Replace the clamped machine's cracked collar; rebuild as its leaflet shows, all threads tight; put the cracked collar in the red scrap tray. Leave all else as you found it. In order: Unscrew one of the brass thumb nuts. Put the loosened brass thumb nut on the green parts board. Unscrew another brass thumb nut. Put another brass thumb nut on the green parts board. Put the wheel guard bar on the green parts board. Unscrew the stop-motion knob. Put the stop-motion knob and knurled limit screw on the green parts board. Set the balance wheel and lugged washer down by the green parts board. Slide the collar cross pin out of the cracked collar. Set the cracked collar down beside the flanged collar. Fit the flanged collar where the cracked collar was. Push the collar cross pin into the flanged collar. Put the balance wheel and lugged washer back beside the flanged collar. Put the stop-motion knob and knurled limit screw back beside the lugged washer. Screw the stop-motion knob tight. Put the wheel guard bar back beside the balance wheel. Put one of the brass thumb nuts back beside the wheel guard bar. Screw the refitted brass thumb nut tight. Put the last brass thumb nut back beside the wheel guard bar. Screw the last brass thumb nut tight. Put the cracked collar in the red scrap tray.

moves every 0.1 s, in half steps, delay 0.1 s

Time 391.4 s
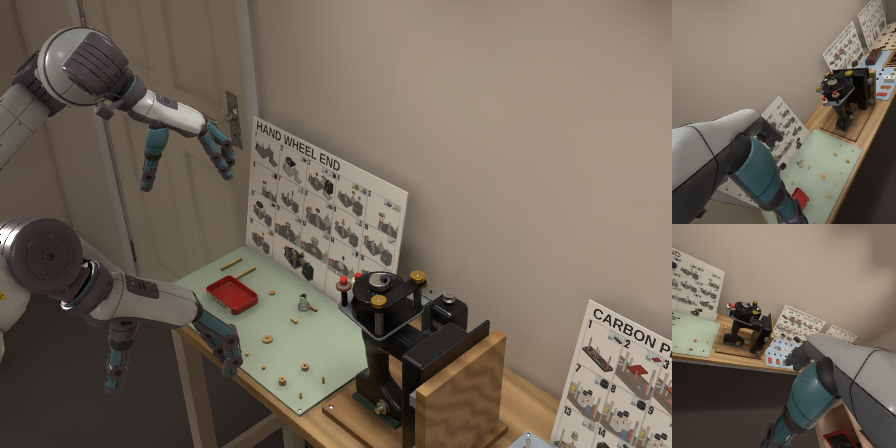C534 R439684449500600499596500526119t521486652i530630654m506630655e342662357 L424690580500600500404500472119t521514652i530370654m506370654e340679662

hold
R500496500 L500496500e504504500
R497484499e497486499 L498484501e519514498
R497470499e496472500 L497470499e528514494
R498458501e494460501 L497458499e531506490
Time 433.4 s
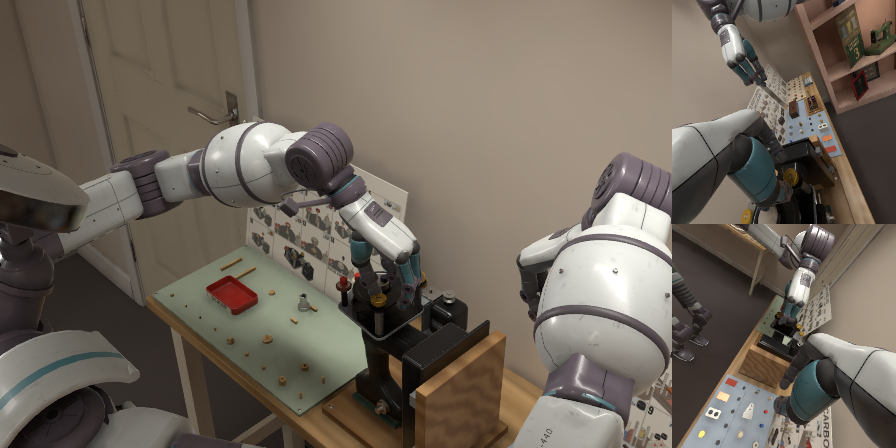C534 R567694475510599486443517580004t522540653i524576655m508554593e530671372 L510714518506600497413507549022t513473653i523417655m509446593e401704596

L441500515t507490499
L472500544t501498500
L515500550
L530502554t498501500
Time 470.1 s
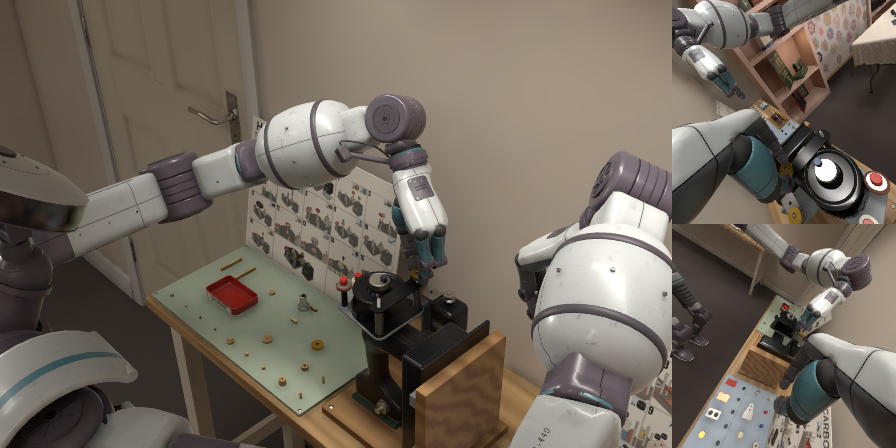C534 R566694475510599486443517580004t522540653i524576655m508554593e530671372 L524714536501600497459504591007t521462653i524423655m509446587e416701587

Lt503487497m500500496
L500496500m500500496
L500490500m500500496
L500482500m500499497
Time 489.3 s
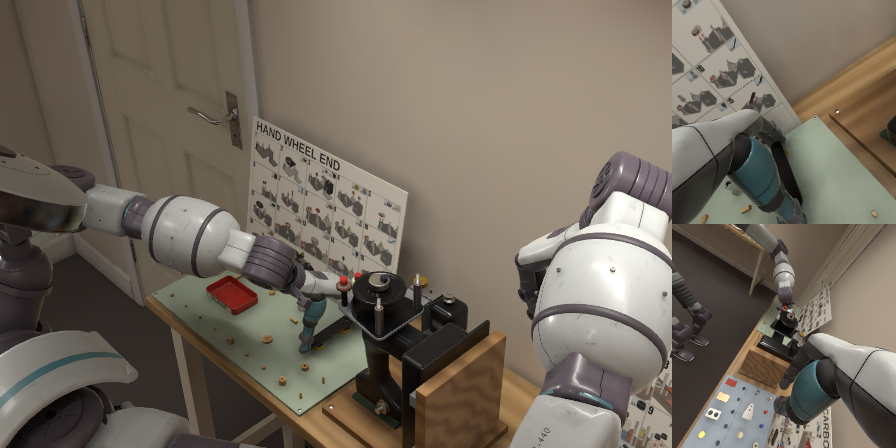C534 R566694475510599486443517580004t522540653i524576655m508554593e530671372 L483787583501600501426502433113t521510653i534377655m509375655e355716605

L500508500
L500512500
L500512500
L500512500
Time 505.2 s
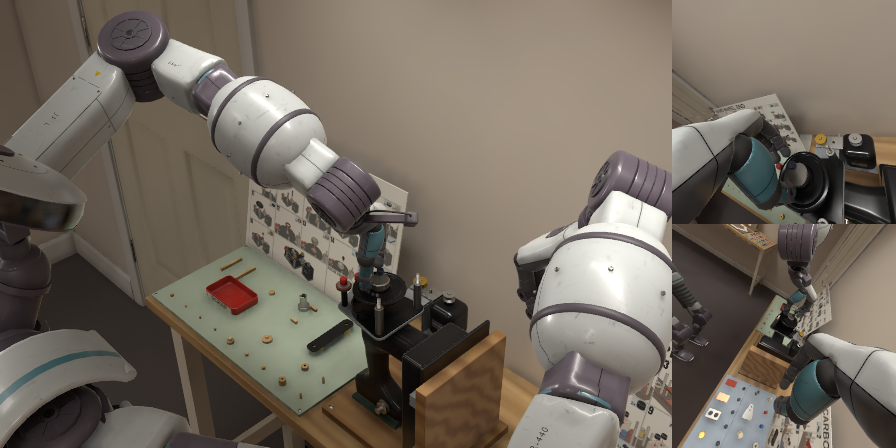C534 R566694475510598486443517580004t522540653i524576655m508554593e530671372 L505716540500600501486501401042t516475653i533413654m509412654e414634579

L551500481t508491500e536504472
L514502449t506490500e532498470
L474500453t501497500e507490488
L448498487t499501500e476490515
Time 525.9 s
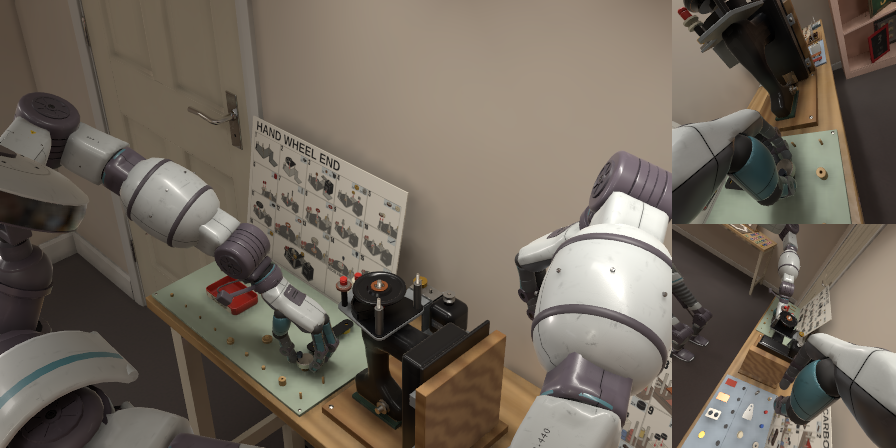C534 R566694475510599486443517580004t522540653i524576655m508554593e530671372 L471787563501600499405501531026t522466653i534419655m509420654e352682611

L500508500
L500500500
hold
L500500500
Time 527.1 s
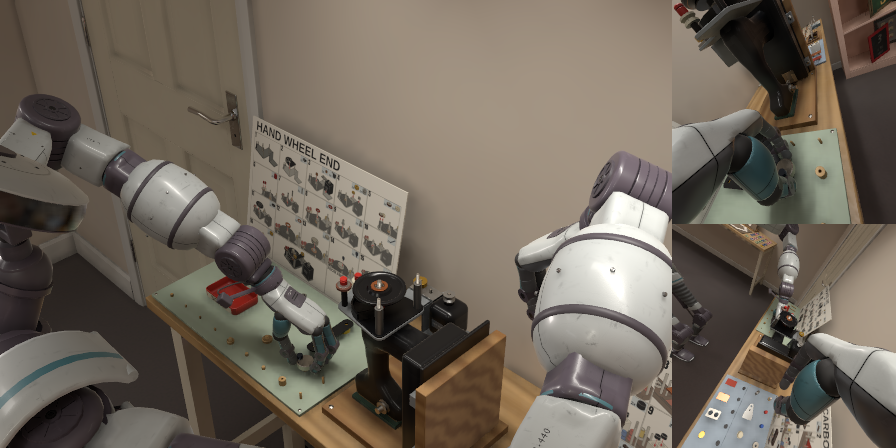C534 R566694475510599486443517580004t522540653i524576655m508554593e530671372 L471788563501600499405501531029t522468653i534418655m509419654e352683611

Lt500501500i500499500m500499500
Lt500502500i500498500m500498500
Lt500506500i500493500m500493500
Lt500508500i500492500m500491500
Lt499505500
hold
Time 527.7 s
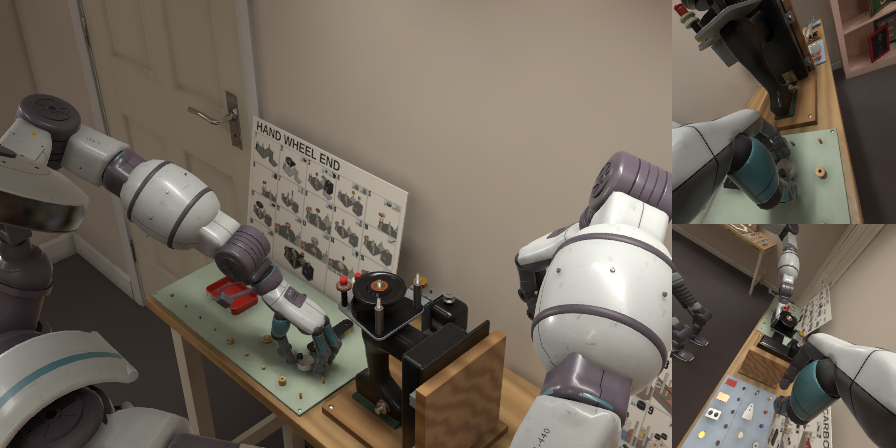C534 R566694475510599486443517580004t522540653i524576655m508554593e530671372 L471788563501600499405501531041t522473653i534411655m509412654e352683611

hold
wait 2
L500480500
L500458500500498500500t500501500i500499500m500499500
L501430502500494500500t500505500i500495500m500495500
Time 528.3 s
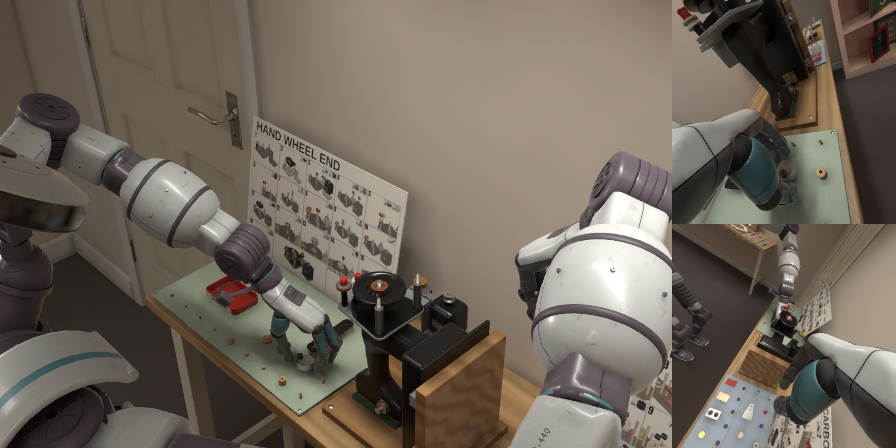C534 R566694475510599486443517580004t522540653i524576655m508554593e530671372 L471785563501600499405501531046t521476653i534409655m509408654e352682611

L499416503500488500500t500508500i500492500m500492500e478460499
L501398502500484500500t500510500i500490500m500490500
L502392504500482500500t500511500i500489500m500490500
L500388504501482502500t500511500i500489500m500489500e474452497
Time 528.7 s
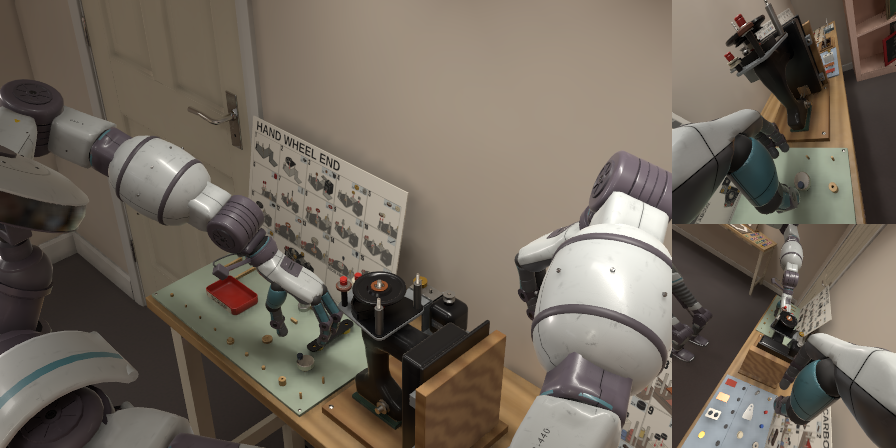C534 R566694475510599486443517580004t522540653i524576655m508554593e530671372 L471767564502600499402502522065t521484653i534399655m509399655e347675611

L500388504501482502500t500511500i500489500m500489500e480446496
L503386505500480500500t500511500i500490500m500489500e483448492
L503386505500480500500t500511500i500490500m500489500e485450492
L502388504501480502500t500511500i500489500m500489500e489452492
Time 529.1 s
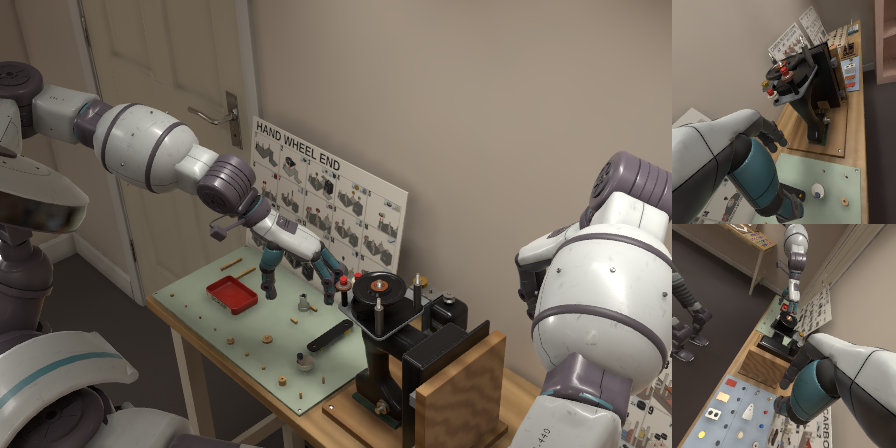C534 R566694475510599486443517580004t522540653i524576655m508554593e530671372 L472744565502600500400502508093t521499653i534385655m509385655e341665610

L502390504501480502500t500509500i500492500m500492500e491450491
L505388502501478502500e498448490
L510388498500478500500e505442487
L523400483498476501500e531442486
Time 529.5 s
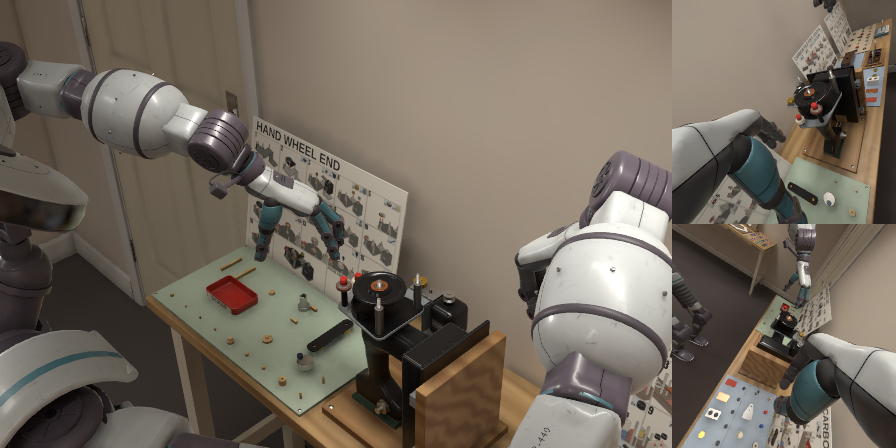C534 R566694475510599486443517580004t522540653i524576655m508554593e530671372 L472720566502600500400502492114t521509653i534375655m509375655e339655608

L537412471501472502500e554436484
L551434458501466502500e579436481
L559460451501462502500e595442477
L564482444501464502500e609450473
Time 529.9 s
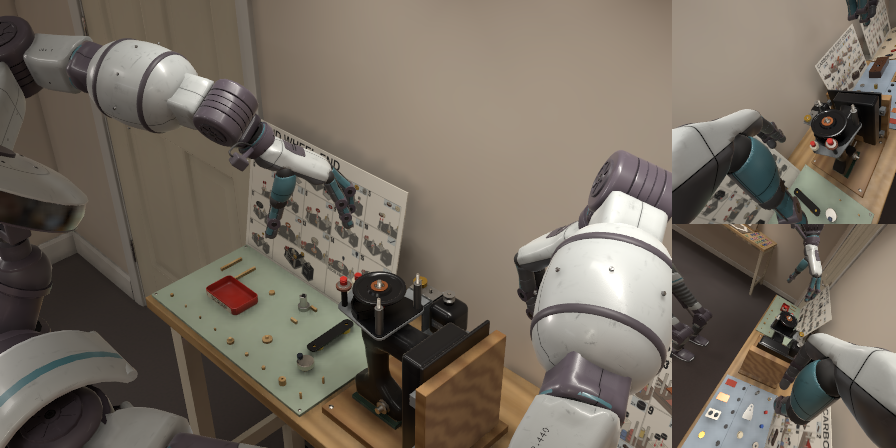C534 R566694475510598486443517580004t522540653i524576655m508554593e530671372 L480704559501600500404501471114t521509653i534375655m509375655e348642605

L569494439502466499500e616452466
L565502441502468499500e615460462
L561504445502472499500e604470463
L550504452502478499500e589476463
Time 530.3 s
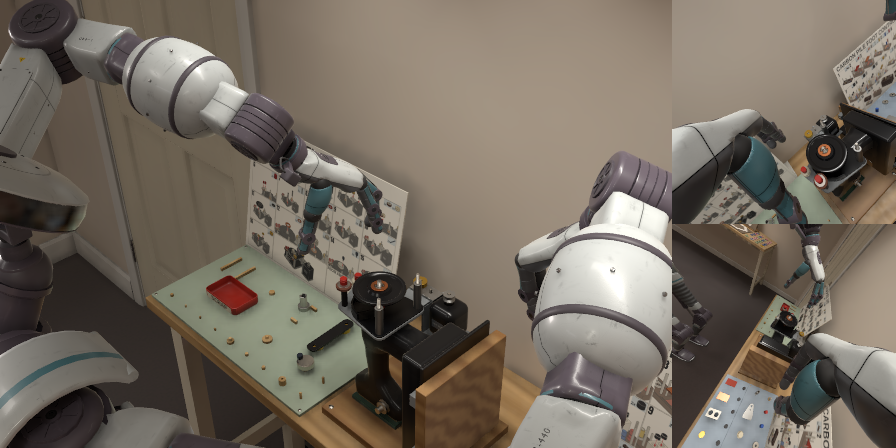C534 R566694475510598486443517580004t522540653i524576655m508554593e530671372 L493703548501600500414501449114t521509653i534375655m509375655e371633598

L543506460502480499500
L534504469502484499500
L527504477500488500500
L514502487
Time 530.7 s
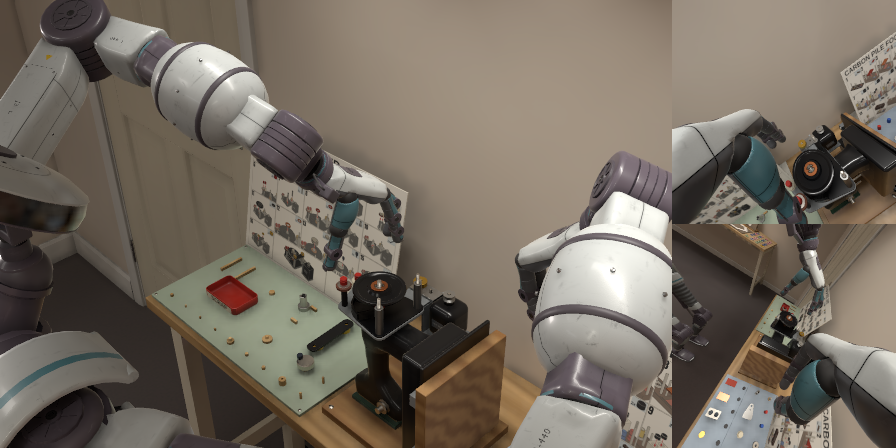C534 R566694475510598486443517580004t522540653i524576655m508554593e530671372 L502704540501600501422501438114t521509653i534375655m509375655e387629592

hold
hold
hold
hold
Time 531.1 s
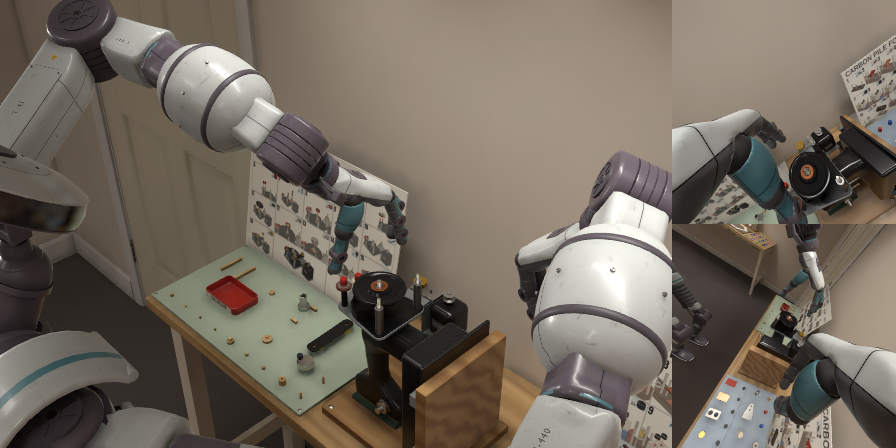C534 R566694475510598486443517580004t522540653i524576655m508554593e530671372 L503704539501600501423501437114t521509653i534375655m509375655e391629590

hold
L509518496500494500500
L517538490500490500500e538510487
L523554487501488502500e548514484
L523556487500490500500e545514483
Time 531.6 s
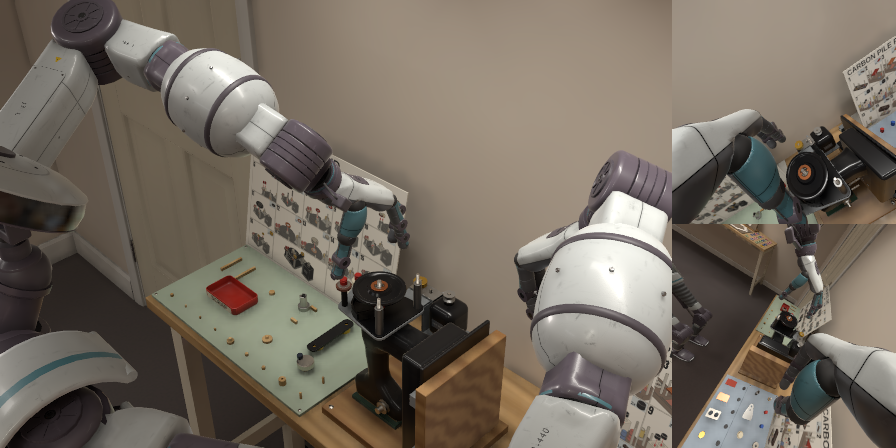C534 R566694475510598486443517580004t522540653i524576655m508554593e530671372 L505707538501600501425501434114t521509653i534375655m509375655e394630589

L516554492500492500500e534520493
L507544497e522520499
L500534500
L497526499
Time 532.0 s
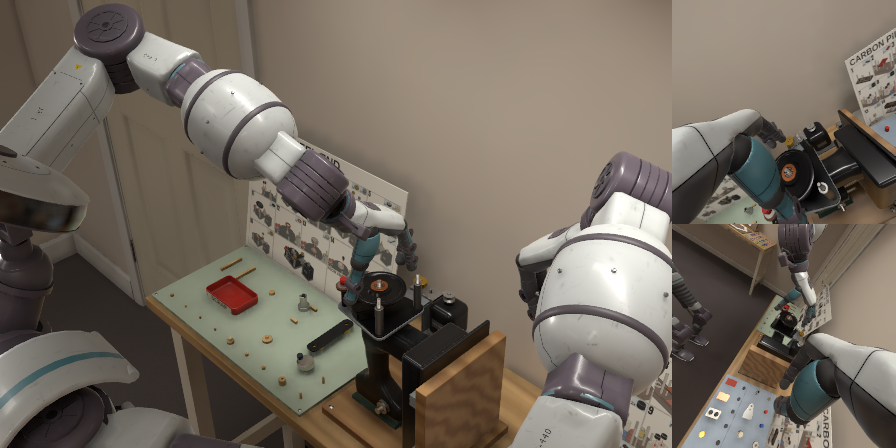C534 R566694475510599486443517580004t522540653i524576655m508554593e530671372 L508717536501600501429501430114t521509653i534375655m509375655e401634587

hold
L500504500
L500500500
Lt500497500i500502500m500503500
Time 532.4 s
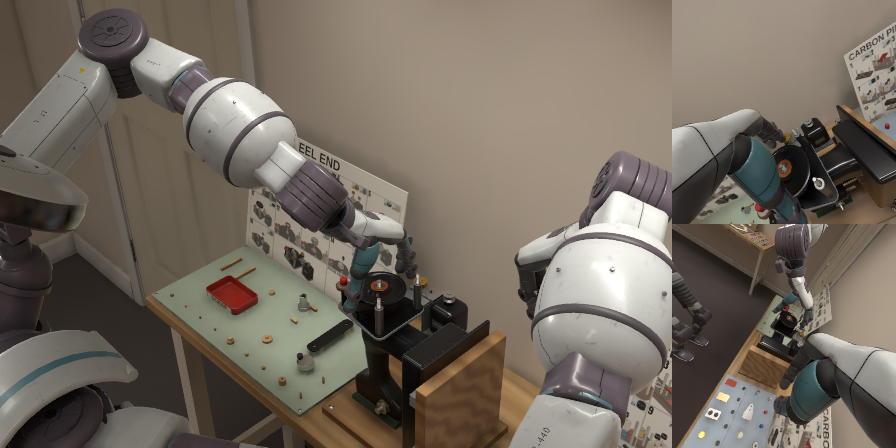C534 R566694475510599486443517580004t522540653i524576655m508554593e530671372 L508721536501600501429501430114t521509653i534375655m509375655e402635588

Lt500495500i500504500m500504500
Lm500504500
Lt500496500i500503500m500505500
Lt500495500i500503500m500505500
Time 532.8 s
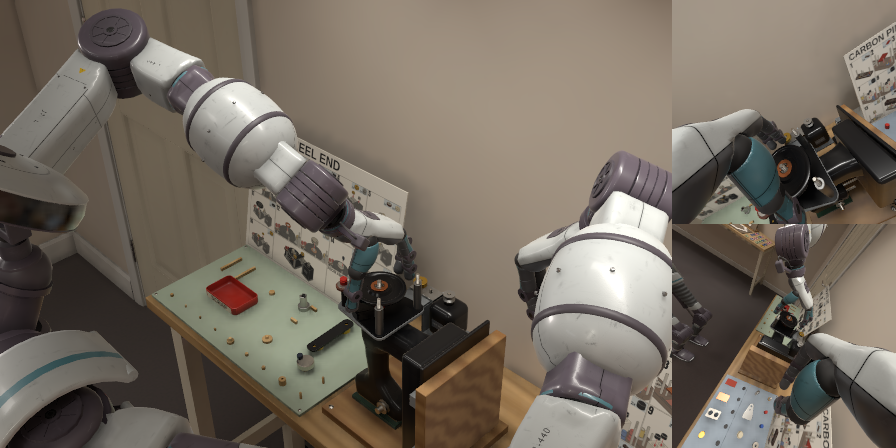C534 R566694475510599486443517580004t522540653i524576655m508554593e530671372 L508721536501600501429501430105t521505653i534379655m509379655e402636588

Lt500495500m500505500
Lt500496500i500503500m500505500
Lt500496500m500505500
Lt500496500i500503500m500505500
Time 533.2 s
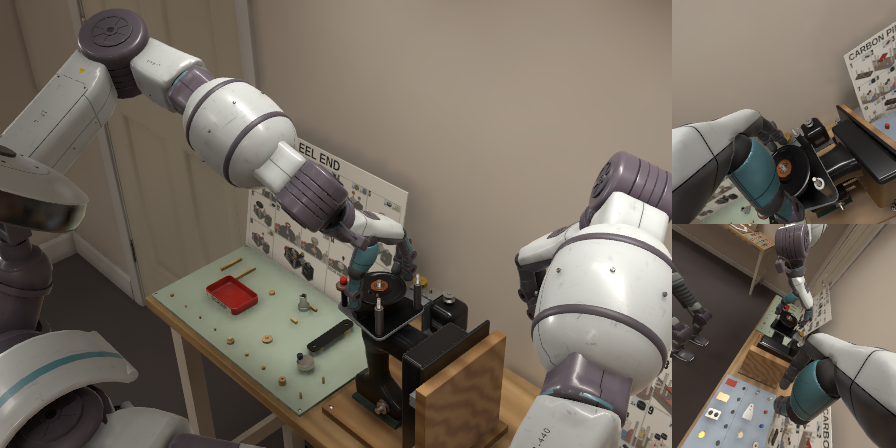C534 R566694475510599486443517580004t522540653i524576655m508554593e530671372 L508721536501600501429501430095t521499653i534383655m509385655e402636588

Lt500501500m500505500
Li500503500m501505500
Lm501500500
Li500503500
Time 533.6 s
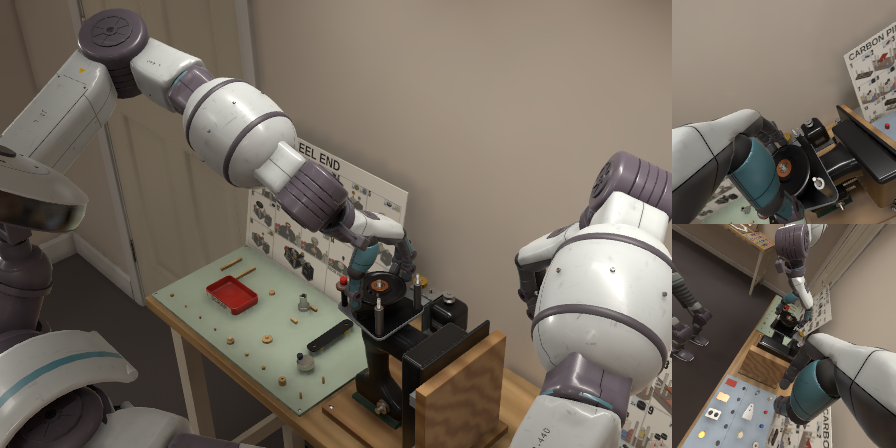C534 R566694475510599486443517580004t522540653i524576655m508554593e530671372 L508721536501600501429501430091t521499653i534386655m509390655e402636588

Lm500498500
Li500503500
hold
Li500503500
Lt500492501i500502500m500504500
Lt501482501i499506500m500509499
Lt501475500i499510500m499512498
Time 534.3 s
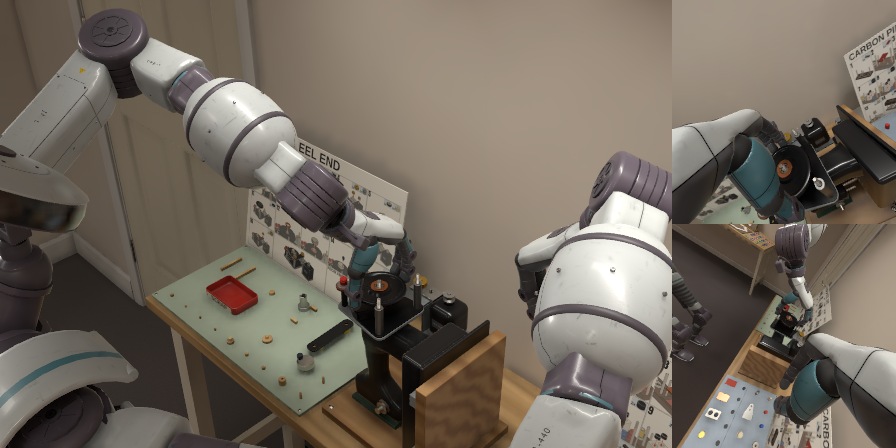C534 R566694475510599486443517580004t522540653i524576655m508554593e530671372 L508721536501600501429501430089t521499654i534390655m509389655e402636588

hold
Lt501476499i499512500m500512499
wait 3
L502498499
L504498498
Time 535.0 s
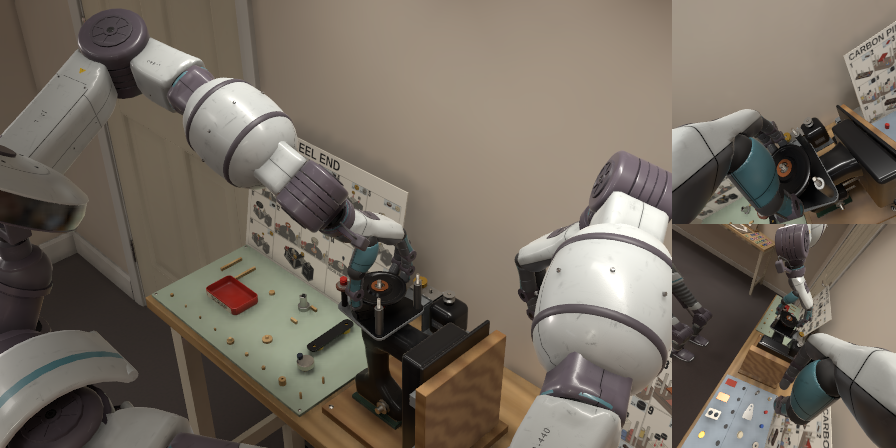C534 R566694475510599486443517580004t522540653i524576655m508554593e530671372 L508721536501600501429501430085t522496654i534390655m509391654e402636588

L504498500
L504498503
L500498504
L498498505
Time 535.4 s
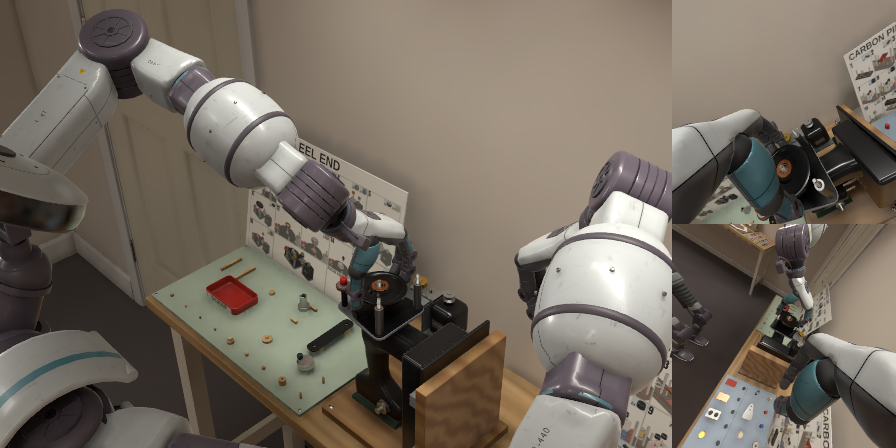C534 R566694475510599486443517580004t522540653i524576655m508554593e530671372 L508721536501600501429501430085t521496653i534391655m509392655e402636588

L497498504
L496498502
L497498499
L496498497
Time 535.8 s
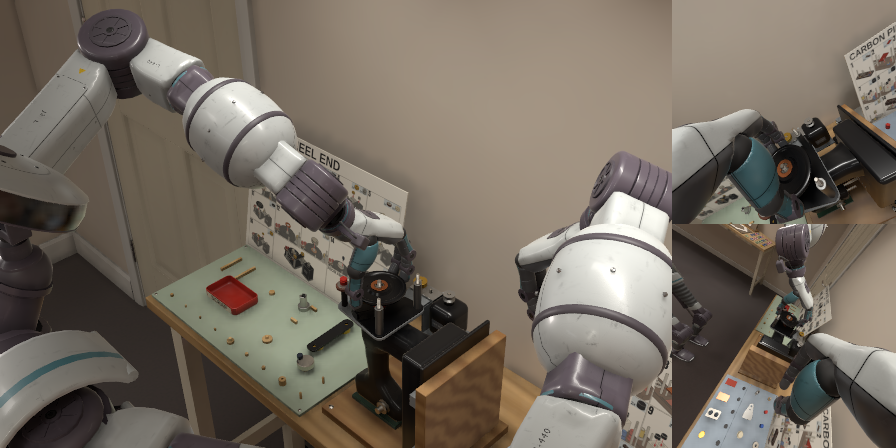C534 R566694475510599486443517580004t522540653i524576655m508554593e530671372 L508721537501600501429501430085t522496653i534391655m509392655e402636588

L500498496
L502498495
L503498496
L504498500
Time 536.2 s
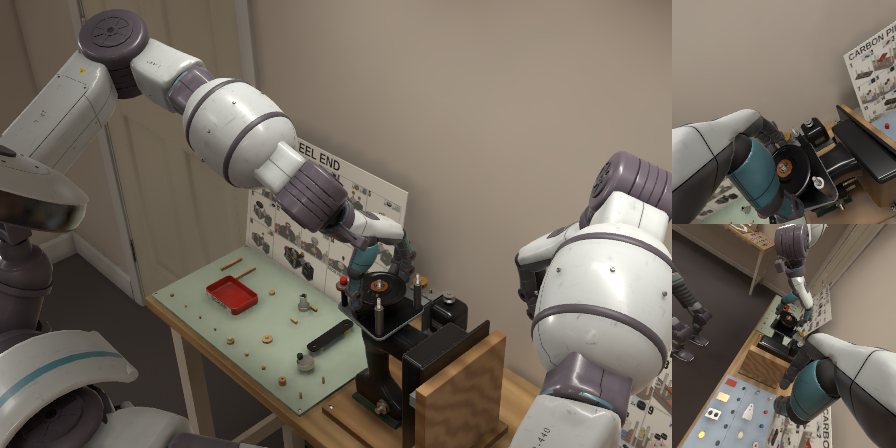C534 R566694475510599486443517580004t522540653i524576655m508554593e530671372 L508721536501600501429501430085t522496653i534391655m509392655e402636588

L501498502t500476500
L499498503
hold
hold
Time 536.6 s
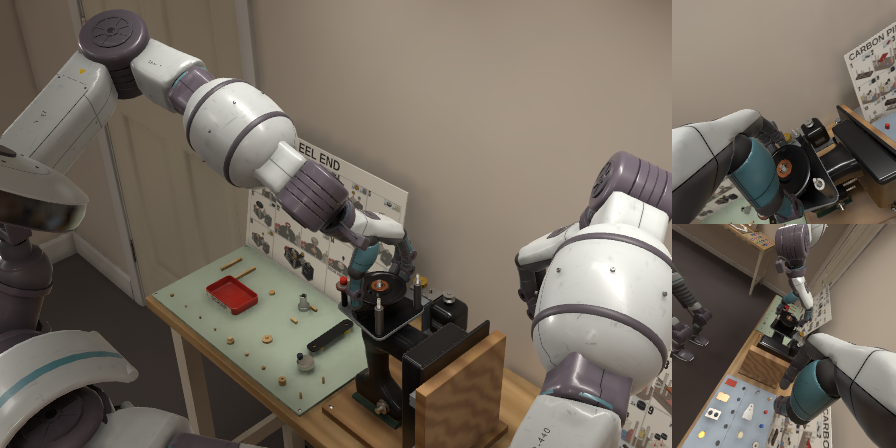C534 R566694475510599486443517580004t522540653i524576655m508554593e530671372 L508721536501600501429501430085t521496654i534391655m509392655e402636588

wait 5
L500488500
L500478500e494484496
L500468500e491480495
L500460500e489480496
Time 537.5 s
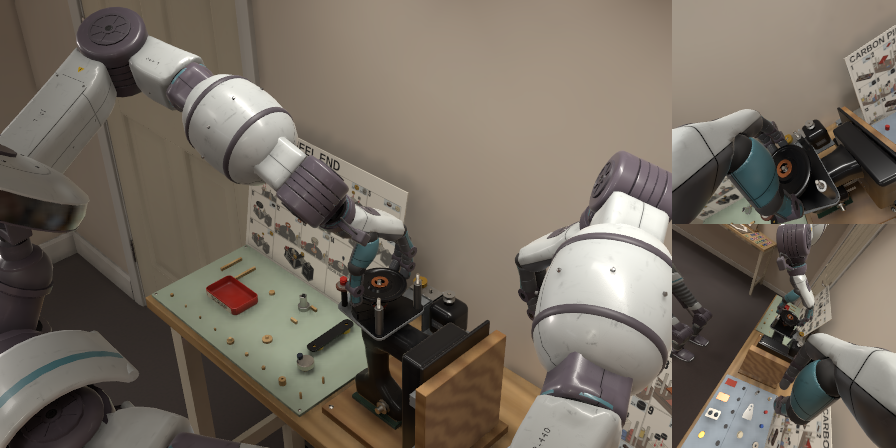C534 R566694475510599486443517580004t522540653i524576655m508554593e530671372 L508719536501600501429501430085t521496654i534391655m509392655e401635588

L498454501e489478494
L498450501e486472493
L493446503500502500500
L486444513
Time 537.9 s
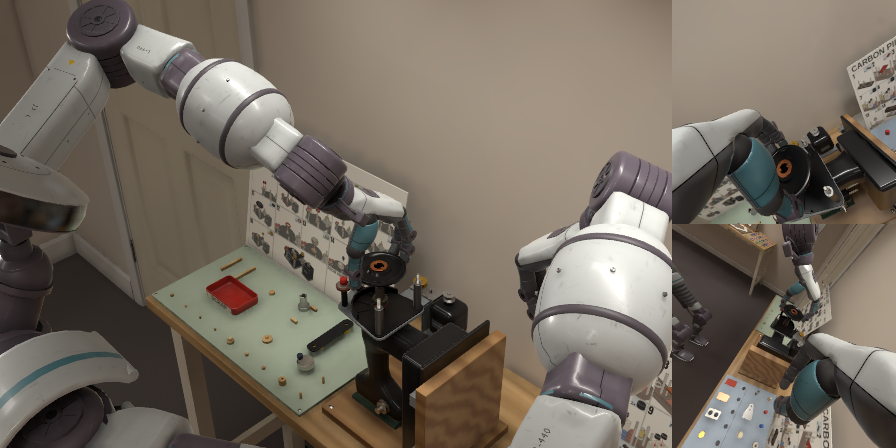C534 R566694475510599486443517580004t522540653i524576655m508554593e530671372 L508710537501600501429501430085t521496654i534391655m509392655e399630587

L460458537500508500500
L436476561500512500500e404504545
L418488576500516500500e382512551
L414492580500516500500e373522550
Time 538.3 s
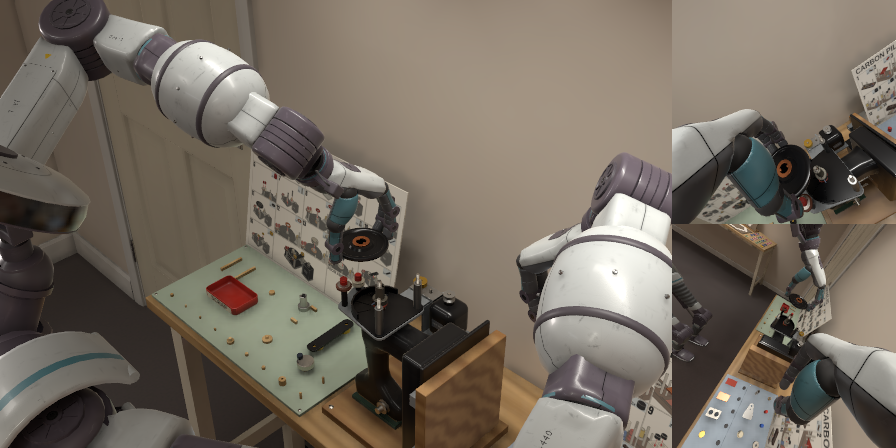C534 R567694475510599486443517580004t522540653i524576655m508554593e530671372 L499702545501600501424502435085t521496654i534391655m509392655e387629592

L413494578498518501500e367532547
L415496577498518501500e366534538
L417506577500518500500e368544533
L418522574500518500500e373552526
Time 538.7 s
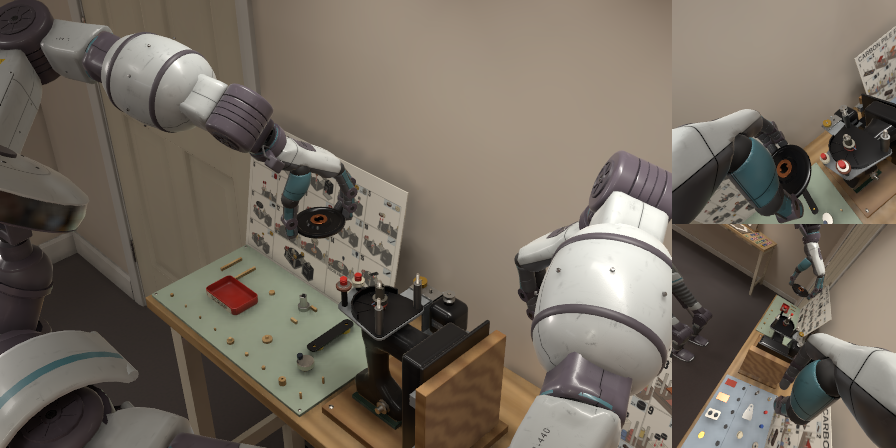C534 R566694475510599486443517580004t522540653i524576655m508554593e530671372 L481702561501600501417502445085t521496654i534391655m509392655e360634601

L424546569498518501500e386560520
L433566560498516501500e401564515
L449586546500514500500e426564512
L460600532501514502500e448564511
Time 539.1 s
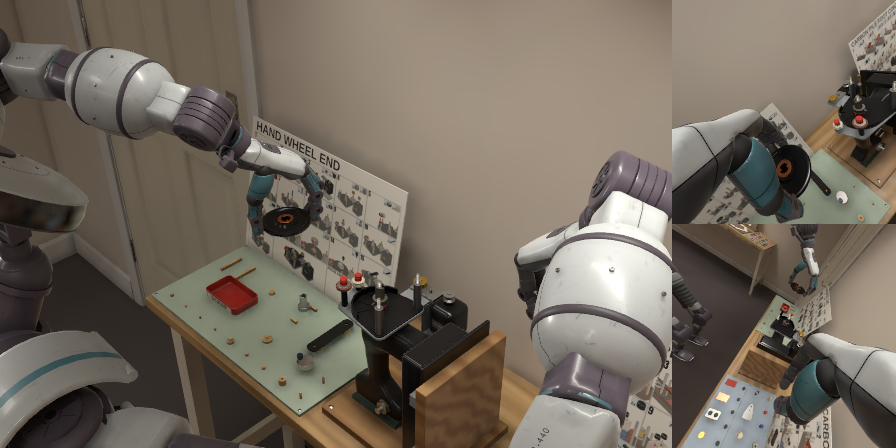C534 R566694475510599486443517580004t522540653i524576655m508554593e530671372 L467710573502600501411502455085t521496654i534391655m509392655e336646605

L471606522500514500500e464558508
L474610521498512501500e472554506
L475610518500512500500e474550506
L475610518500512500500e476550505
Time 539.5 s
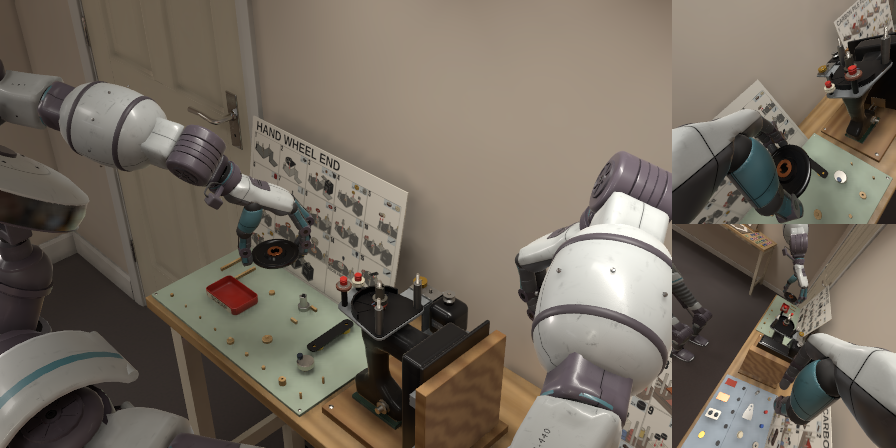C534 R566694475510599486443517580004t522540653i524576655m508554593e530671372 L459735579501600500407501464085t521496654i534391655m509392655e327658607

L475608518499512498500e481548502
L477608517499510498500
L479600516499510498500
L479596512500510500500
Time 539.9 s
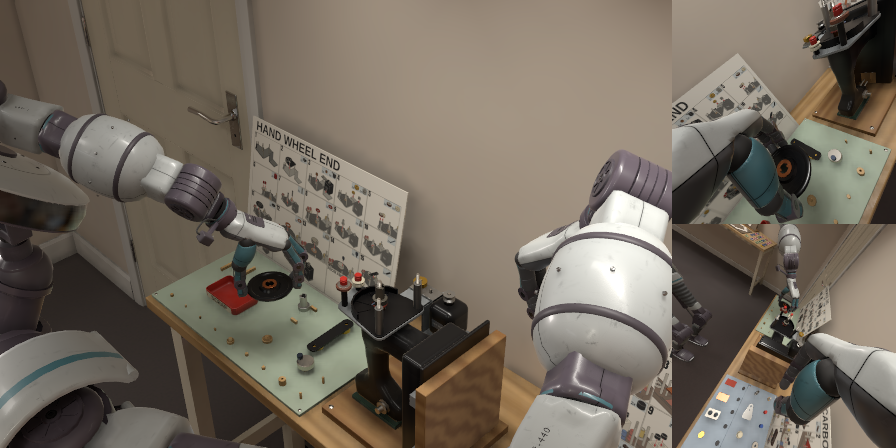C534 R566694475510599486443517580004t522540653i524576655m508554593e530671372 L455758583501600500404501472085t521496654i534391655m509392655e323668608

L484580512500508500500e498530501
L487570510500506500500e503526501
L492558506e507524501
L495550503500502500500e504520503
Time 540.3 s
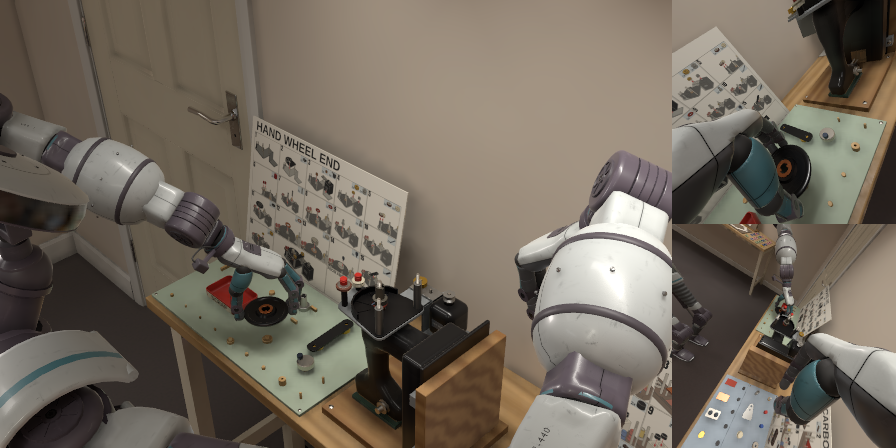C534 R566694475510598486443517580004t522540653i524576655m508554593e530671372 L451774585501600500402501478085t521496654i534391655m509392655e323676608

L498534501e505514502
L500524500e507512501
L500512500e503504501
hold
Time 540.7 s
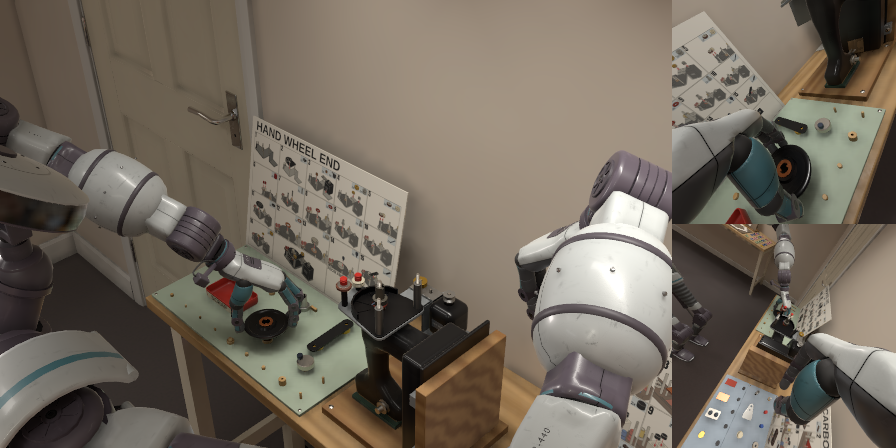C534 R566694475510598486443517580004t522540653i524576655m508554593e530671372 L451782586501600500402501479085t521496654i534391655m509392655e324679609

hold
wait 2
L500500500
L500504500
L500508500
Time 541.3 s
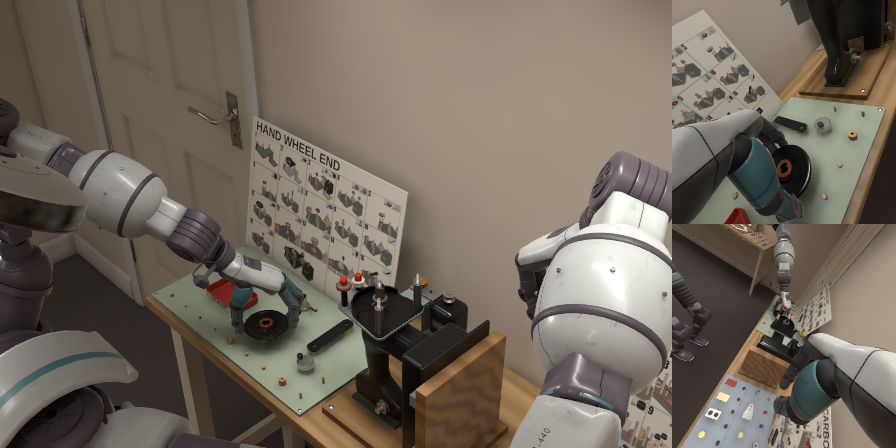C534 R566694475510599486443517580004t522540653i524576655m508554593e530671372 L451782586501600500402501478085t521496654i534391655m509392655e324680609

L498508501
L498508501
L498508501
L499510498
